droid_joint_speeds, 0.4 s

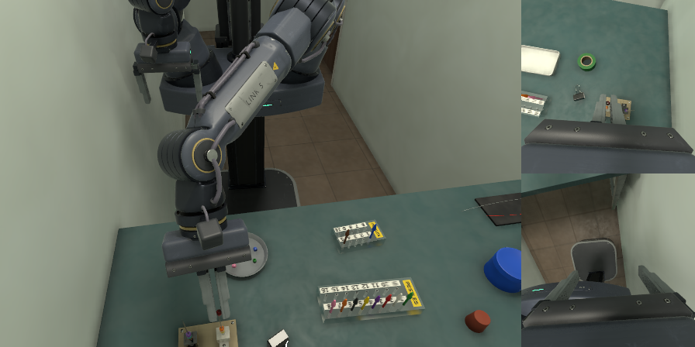R joints 89 -57 79 139 44 58 -39, 260 -165 187, 0 0 -100, 0 -100 0, 110. L joints -22 81 12 34 -62 53 -121, 746 -52 136, 57 9 -82, 17 -99 1, 7. Torso joints 554. Camera 936 -3 599, -70 5 -71, 7 100 0

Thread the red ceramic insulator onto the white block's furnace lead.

[0.00, 0.00, 0.00, 0.00, 0.00, 0.00, 0.00, 0.00, 0.00, 0.02, -0.03, 0.07, -0.02, -0.06, 0.08, 0.96, 0.000]
